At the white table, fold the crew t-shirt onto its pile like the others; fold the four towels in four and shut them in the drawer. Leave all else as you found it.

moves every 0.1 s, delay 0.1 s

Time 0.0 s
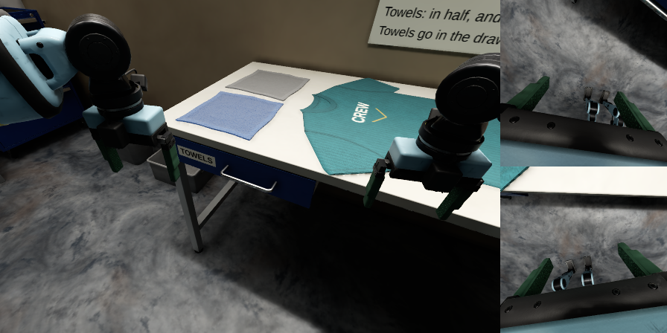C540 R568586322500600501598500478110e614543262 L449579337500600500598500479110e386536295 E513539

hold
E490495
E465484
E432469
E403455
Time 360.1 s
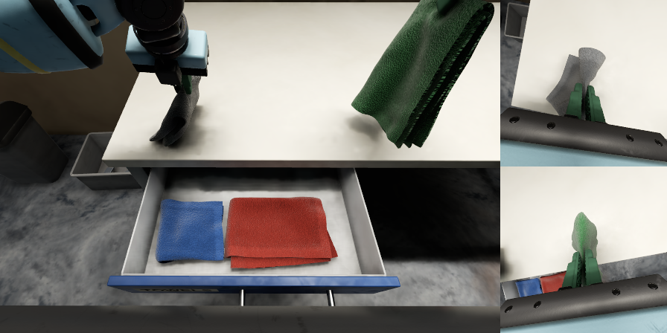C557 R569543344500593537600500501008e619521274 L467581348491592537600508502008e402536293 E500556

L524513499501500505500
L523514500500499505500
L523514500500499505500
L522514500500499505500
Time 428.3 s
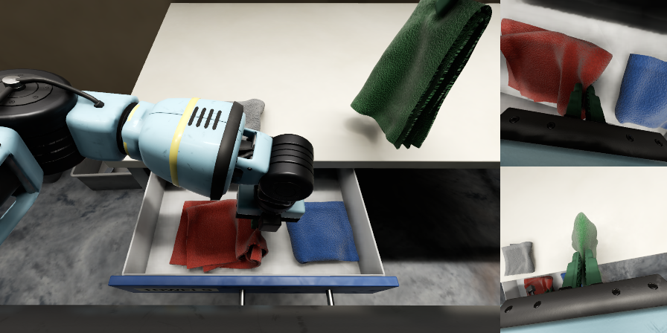C557 R569544344500593537600500501008e620522274 L502625296484599500599516500008e436555300 E500556

L482479500
L480479500
L478480501
L476481501499500500500
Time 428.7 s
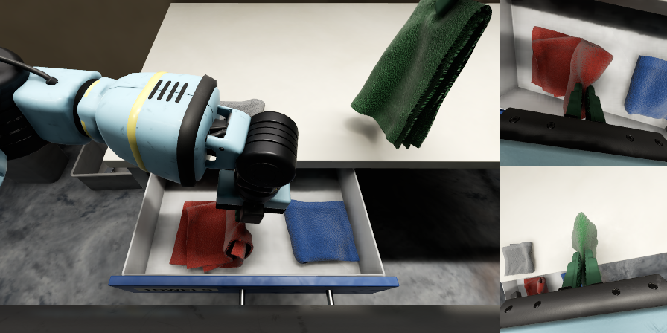C557 R569544344500593537600500501008e620522274 L494615296483599501599517500008e427549300 E500556

L475481501499500499500
L475482501500500499500
L476484500500500499500
L478485500500500499500
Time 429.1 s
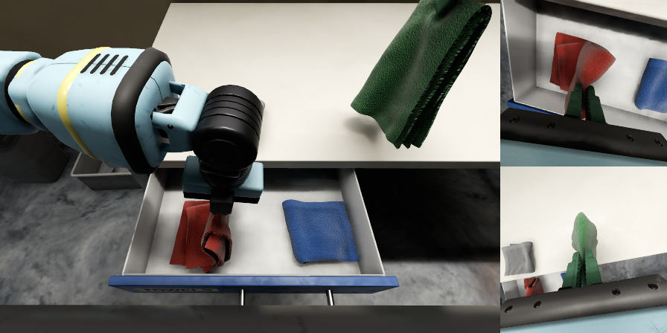C557 R569544344500593537600500501008e620522274 L483607296485599500599515500008e415544298 E500556

L480486501500500499500e477489492
L481487501500499499500
L481488500500499498500
L481489500
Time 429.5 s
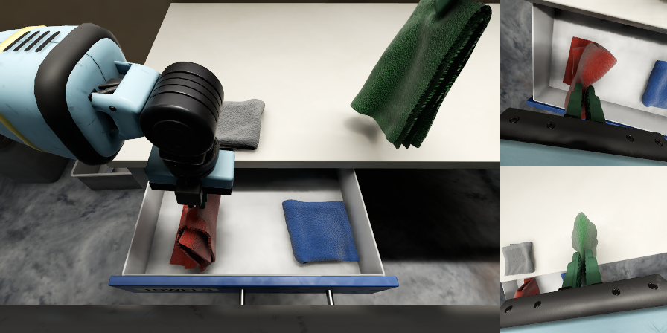C557 R569544344500593537600500501008e620522274 L474601296487599500599513500008e405540294 E500556

L483489501500500499500
L485490501500500498500
L488492500
L491495500499500499500
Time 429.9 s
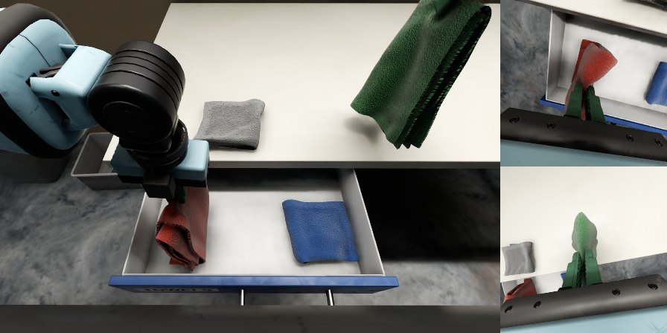C557 R569544344500593537600500501008e620522274 L467596296490600500600510500008e396539290 E500556

L496497500
L499499500
hold
hold
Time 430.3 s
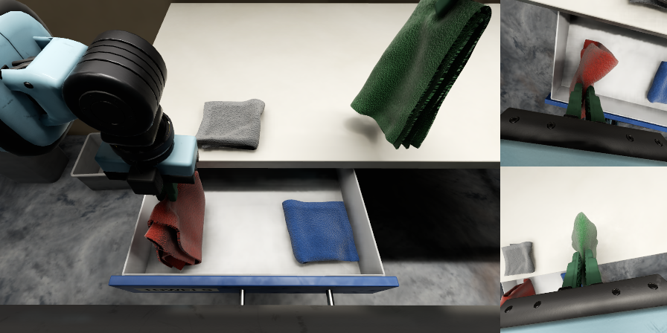C557 R569544344500593537600500501008e620522274 L464595296491600500600509500008e393538288 E500556

hold
hold
hold
hold
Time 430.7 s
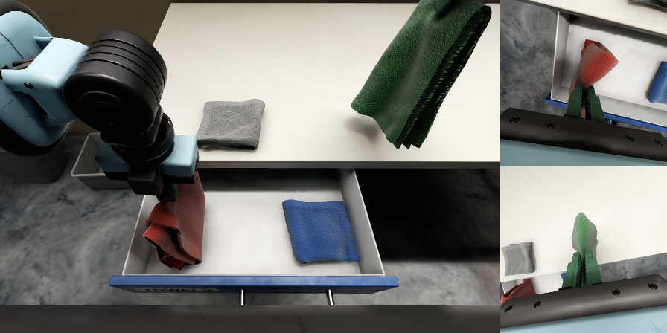C557 R569544344500593537600500501008e620522274 L464595296491600500600509500008e393538288 E500556

hold
hold
hold
hold
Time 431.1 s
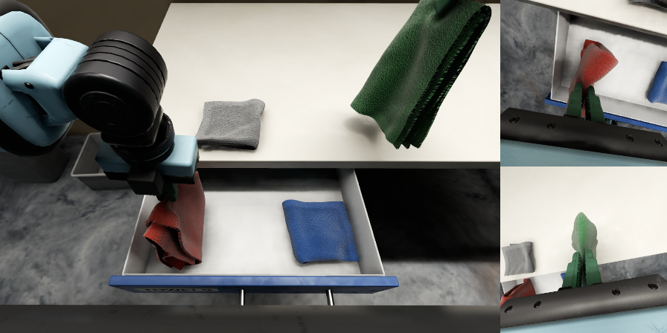C557 R569544344500593537600500501008e620522274 L465595296491600500600509500008e393538288 E500556

hold
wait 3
L498490500500500499500
L497479500
L496470500500500498500
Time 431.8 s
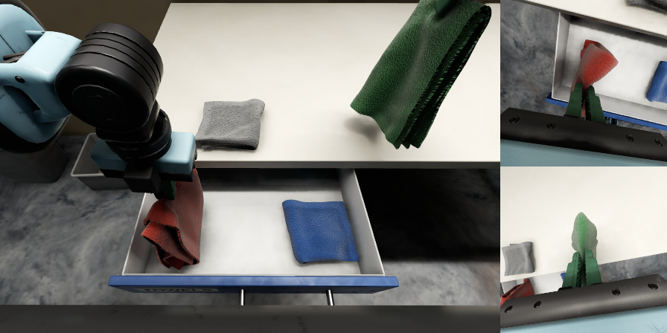C557 R569544344500593537600500501008e620522274 L464592296492600500600508500008e392538288 E500556

L495465501500500498500e493480492
L493462501500500498500
L493462500500500498500
L492468500500500498500
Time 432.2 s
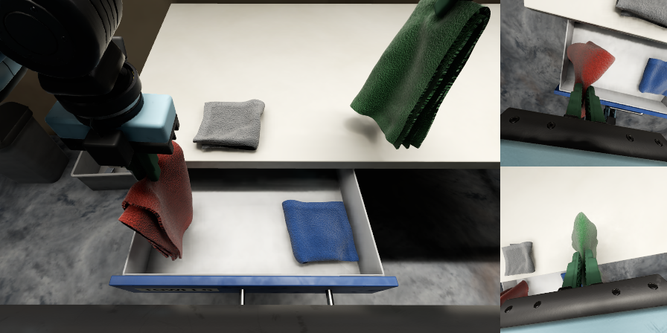C557 R569544344500593537600500501008e620522274 L462577296495600500600505500008e389530285 E500556

L491474500500500498500
L486481500
L480485501500500498500
L472487501
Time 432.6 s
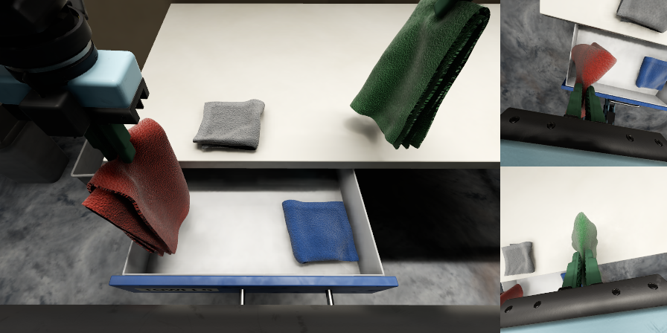C557 R569544344500593537600500501008e620522274 L456567296497600500600503500008e385526281 E500556

L467489500500500498500
L465491500
L466492501
L470494501e481503478
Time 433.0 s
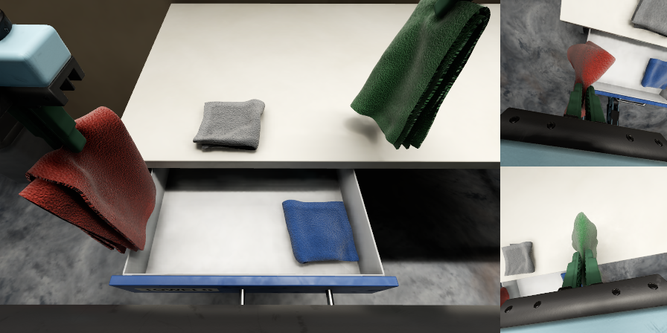C557 R569544344500593537600500501008e620522274 L442562296499600500600501500008e375528271 E500556

L476497501500500499500e485503481
L482503500e490504486
L487511500500500501500
L491519500
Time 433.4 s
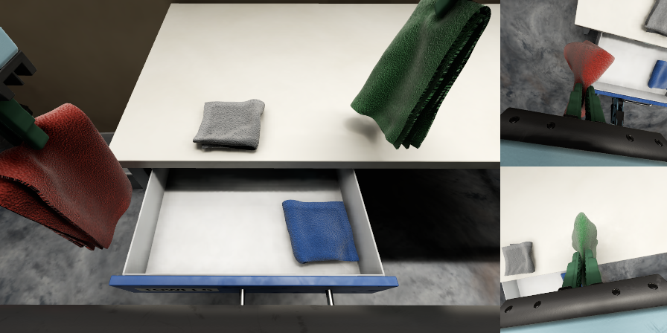C557 R569544344500593537600500501008e620522274 L432562297500600500600500500008e368530263 E500556

L492525500500500502500
L493528500500500502500
L494528500500500502500
L495524500
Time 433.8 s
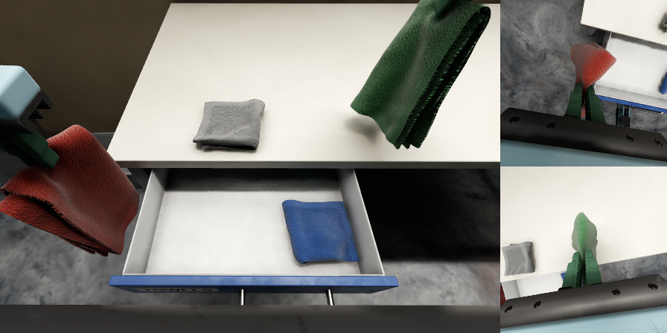C557 R569544344500593537600500501008e620522274 L429573296496600500600504500008e366534260 E500556

L497517500500500501500
L498509500
hold
hold
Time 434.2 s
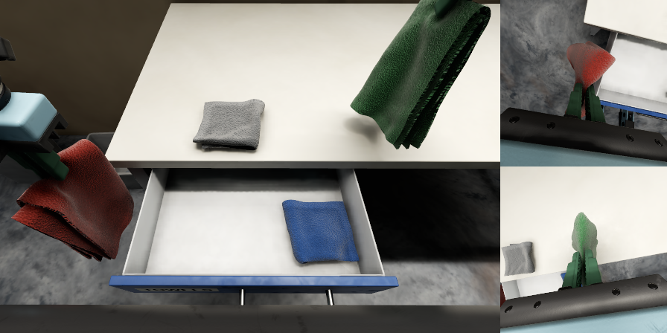C557 R569544344500593537600500501008e620522274 L428579297495600500600505500008e365538259 E500556

hold
hold
hold
hold
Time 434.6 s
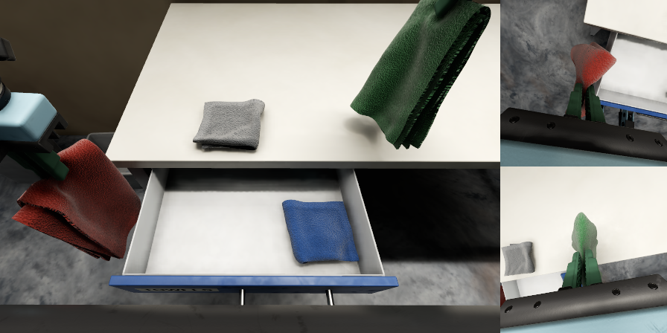C557 R569544344500593537600500501008e620522274 L428579297495600500600505500008e365538259 E500556

hold
hold
hold
hold
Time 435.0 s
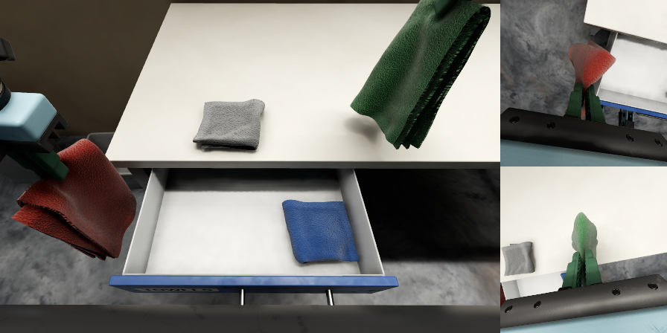C557 R569544344500593537600500501008e620522274 L428579297495600500600505500008e365538259 E500556

hold
hold
L508503499500500502500
L516506499500500504500
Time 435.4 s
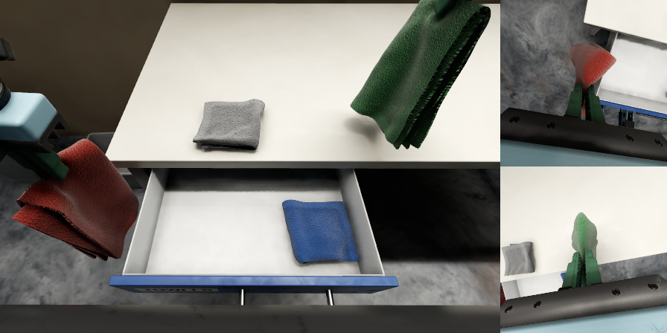C557 R569544344500593537600500501008e620522274 L428579297495600500600505500008e365538259 E500556

L523509500500500505500e518495524
L527511500500500506500
L528511500500500506500
L527512499500500506500
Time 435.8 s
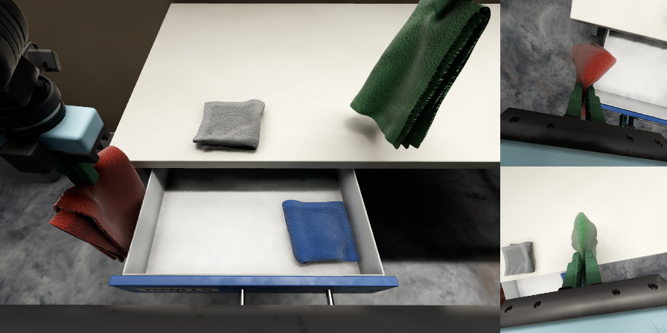C557 R569544344500593537600500501008e620522274 L438584297487599500599513500008e372536270 E500556

L526513500501500506500
L524513500500500505500
L523514500500500505500
L523514499500500505500e528494520
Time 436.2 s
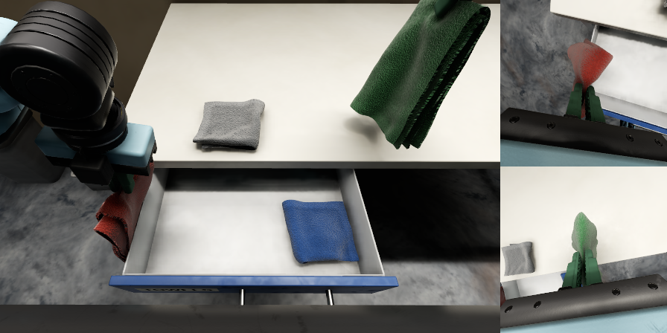C557 R569544344500593537600500501008e620522274 L449589297479598500598521500008e384537282 E500556

L523513499500500504500e531489518
L522511500500500504500e529492516
L520509500500500504500
L520507500500500503500
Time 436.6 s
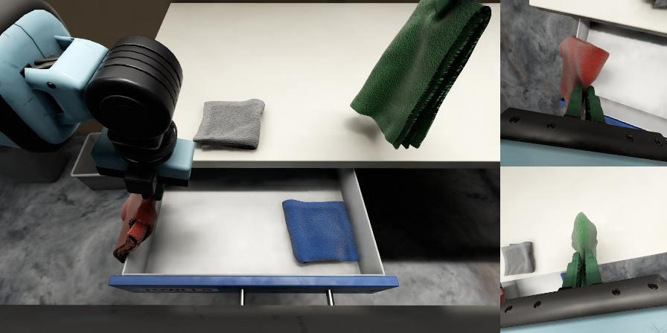C557 R569544344500593537600500501008e620522274 L459594296472596500596528500008e397534290 E500556

L519506500500500503500
L519505500501500503500
L518504500501500503500e524493508
L518504499500500503500e527487507
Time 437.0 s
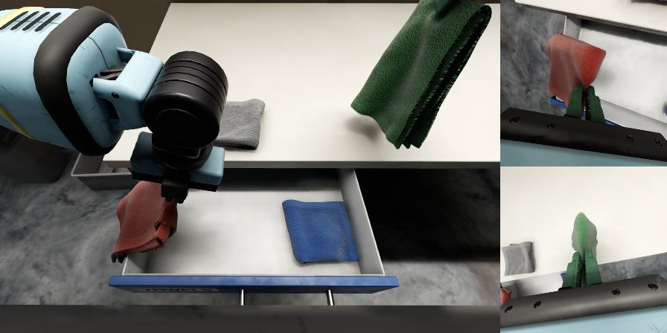C557 R569544344500593537600500501008e620522274 L468597296468595500595532500008e408535295 E500556

L518505500500500503500e526491506
L518507500500500503500
L518509500500500503500
L518511500500500503500
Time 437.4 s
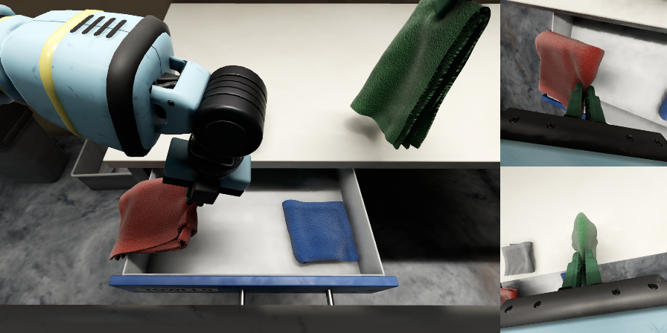C557 R569544344500593537600500501008e620522274 L476600296464593500593536500008e419533298 E500556

L518514500500500503500
L518516500500501503500
L518517500500501503500
L518518499500500503500
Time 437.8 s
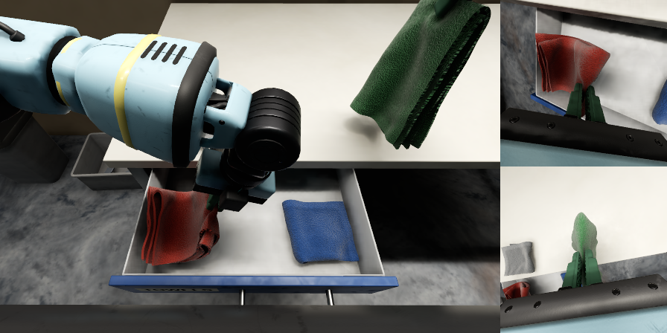C557 R569544344500593537600500501008e620522274 L483606297460592500592540500008e430537300 E500556

L518520499501500503500
L518522500501500503500
L518523500500500503500e526513499
L517523500500500503500e525513498
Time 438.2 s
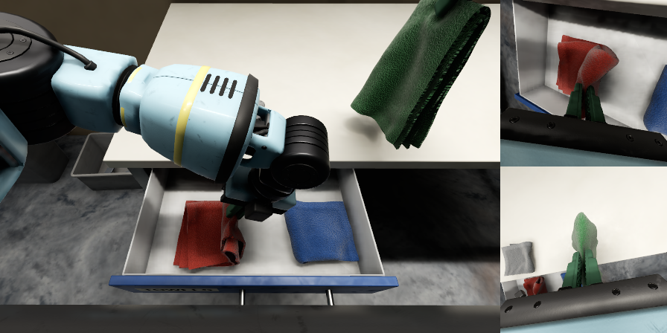C557 R569544344500593537600500501008e620522274 L491615296456590500590544500008e441543300 E500556

L514520500e522512497
L510515500500500502500
L506508500
hold
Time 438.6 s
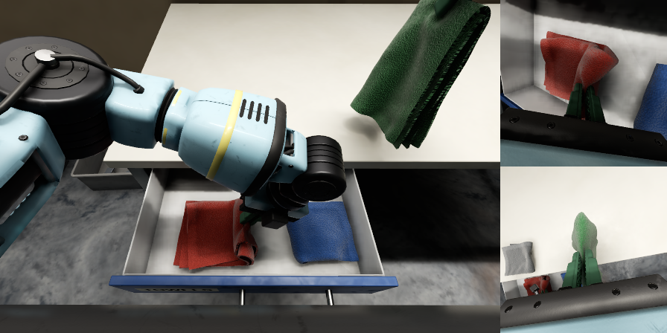C557 R569544344500593537600500501008e620522274 L497623297453588500588547500008e450548299 E500556

L500500500
hold
hold
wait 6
L504503500500500500500
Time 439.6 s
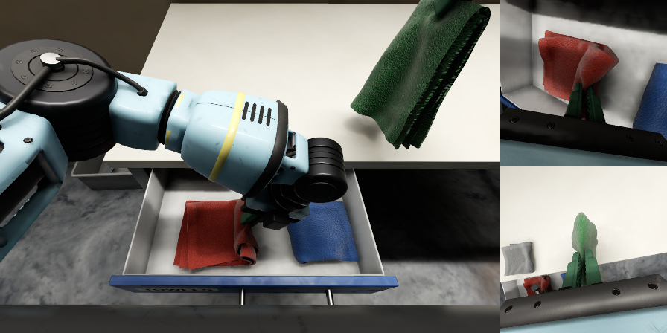C557 R569544344500593537600500501008e620522274 L497624297453588500588547500008e451549299 E500556

L508506500
L511509500500500499500
L513511500500500498500
L514513499500500498500
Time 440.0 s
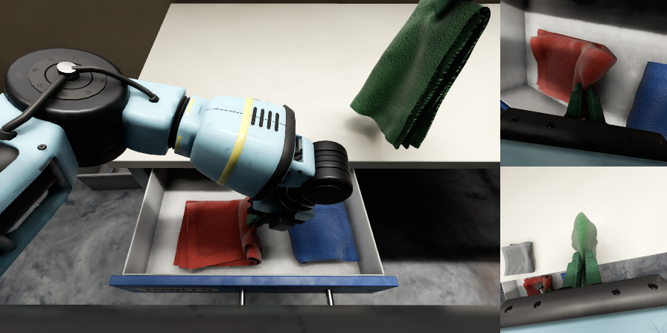C557 R569544344500593537600500501008e620522274 L501626297454589500589546500008e453550299 E500556

L515513500501500498500
L514512500500500497500
L512511500500500496500
L510511500500500495500
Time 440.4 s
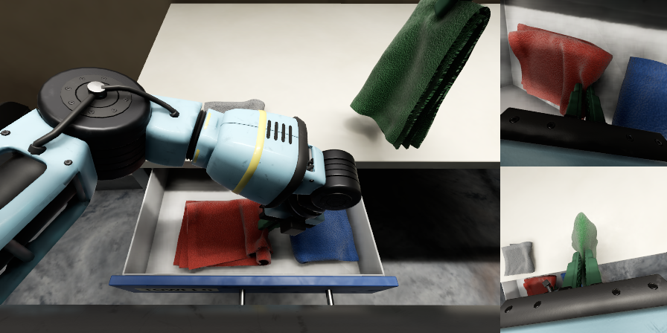C557 R569544344500593537600500501008e620522274 L507632297458591500591542500008e458555297 E500556

L509511499500500494500
L507509500500500492500
L504506500500500492500
L499504500500500493500
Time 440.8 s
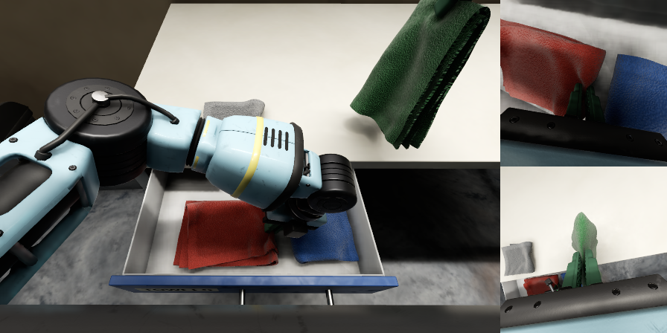C557 R569544344500593537600500501008e620522274 L510636297466594500594534500008e457558297 E500556

L495502500500500494500
L491501500500500495500
L487501500500500495500e480497504
L486501500500500495500e480496504
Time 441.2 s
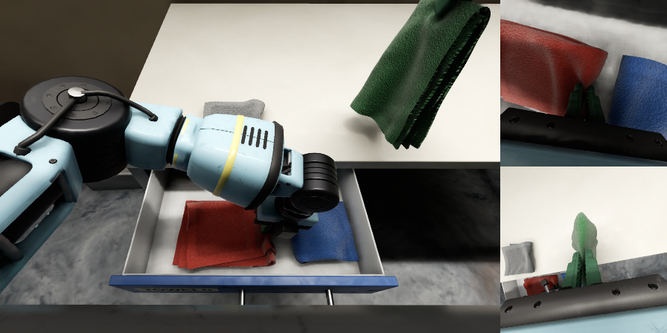C557 R569544344500593537600500501008e620522274 L508637297474597500597526500008e450558298 E500556

L486501500500500496500
L489501500
L492501500500500499510
L496501500500500499503
